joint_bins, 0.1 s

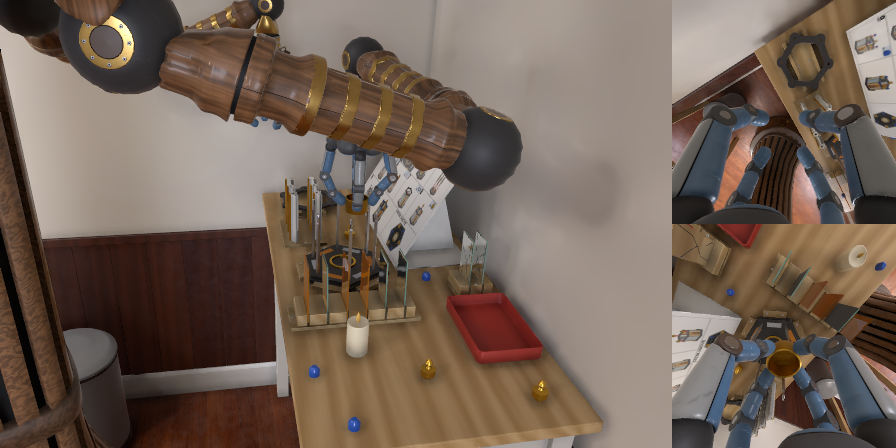R joints 34 72 -89 113 74 -98 -65, 586 -55 221, -1 -1 -100, -79 61 0, 43, tips 0 -31 178, 31 0 179, 0 32 178, -32 0 179. L joints 61 62 -71 110 67 -115 -152, 634 368 282, 0 0 -100, 98 -18 0, 66, tips 0 43 179, 42 0 179, 0 -42 179, -42 0 179. Torso joints 404. Camera -122 -893 694, 55 71 -44, 80 -60 3

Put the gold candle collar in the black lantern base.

118 129 131 120 129 128 134 37 128 128 128 128 128 128 128 128 128 128 128 128 128 128 128 128 128 128 128 86 128 128 128 128 128 128 128 128 128 128 128 128 127
